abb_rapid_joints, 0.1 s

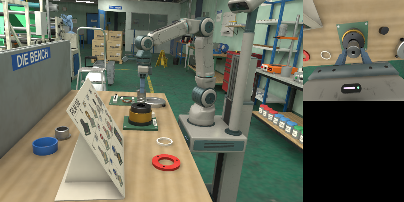R joints -19 4 5 107 0 69 26, 429 166 181, 0 0 -100, -3 -100 0, 44. Torso joints 428. Base. Camera 499 1352 471, -10 -96 -28, -99 8 6
MoveAbsJ [-19.4,4.0,5.1,106.9,-0.2,69.2,25.9], vmax, fine, tool0;
g_MoveTo 43.5;
Set_torso [427.8];
Set_base [0.0,0.0,0.0];

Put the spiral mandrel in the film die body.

MoveAbsJ [-19.3,4.5,5.1,108.8,-0.3,66.8,26.0], vmax, fine, tool0;
g_MoveTo 33.0;
